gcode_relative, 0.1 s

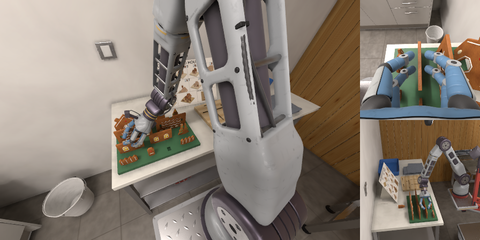R 678 245 94, -1 71 -71, 100 1 0, 20, tips 18 -18 147, 18 18 147, -18 18 147, -18 -18 147. Base. Camera 290 159 531, 67 -27 -69, -38 -93 0

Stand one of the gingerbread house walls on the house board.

G91 G1 X0.1 Y0.1 Z-7.4 A0.0 B0.0 C0.0 S20.1
